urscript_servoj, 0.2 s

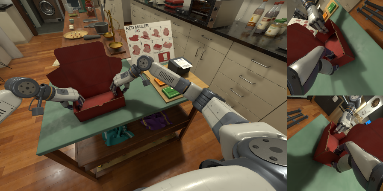R joints 53 35 -46 89 88 -67 -50, 597 -97 833, 18 19 -96, 12 97 21, 16, tips 15 34 123, 23 63 125, 7 66 125, -10 42 59, -21 41 53. L joints 66 41 -64 91 87 -67 -40, 589 130 826, 15 6 -99, -17 99 4, 5, tips 15 -38 124, 23 -57 125, 6 -59 125, -10 -43 56, -22 -42 51. Torso joints 576. Base. Camera 123 -33 1289, 63 -28 -72, -40 -91 0
servoj([0.9240, 0.6130, -0.7970, 1.5479, 1.5417, -1.1644, -0.8730]) # right
rq_move(212) # right
set_thumb([0.015, 0.034, 0.123]) # right
set_index([0.023, 0.063, 0.125]) # right
set_middle([0.007, 0.066, 0.125]) # right
set_ring([-0.010, 0.042, 0.059]) # right
set_little([-0.021, 0.041, 0.053]) # right
servoj([1.1547, 0.7129, -1.1202, 1.5961, 1.5097, -1.1620, -0.7039]) # left
rq_move(241) # left
set_thumb([0.015, -0.038, 0.124]) # left
set_index([0.023, -0.057, 0.125]) # left
set_middle([0.006, -0.059, 0.125]) # left
set_ring([-0.010, -0.043, 0.056]) # left
set_little([-0.022, -0.042, 0.051]) # left
set_torso([0.576])
set_base([0.000, 0.000, 0.0000])

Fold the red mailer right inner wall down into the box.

servoj([0.9023, 0.6160, -0.7787, 1.5464, 1.5659, -1.1438, -0.8983]) # right
rq_move(253) # right
set_thumb([0.020, 0.060, 0.112]) # right
set_index([0.021, 0.052, 0.121]) # right
set_middle([0.006, 0.053, 0.119]) # right
set_ring([-0.010, 0.042, 0.058]) # right
servoj([1.1501, 0.7102, -1.1234, 1.5905, 1.5095, -1.1597, -0.7075]) # left
rq_move(255) # left
set_thumb([0.017, -0.052, 0.119]) # left
set_index([0.023, -0.054, 0.124]) # left
set_middle([0.006, -0.054, 0.123]) # left
set_base([0.000, 0.000, -0.0002])
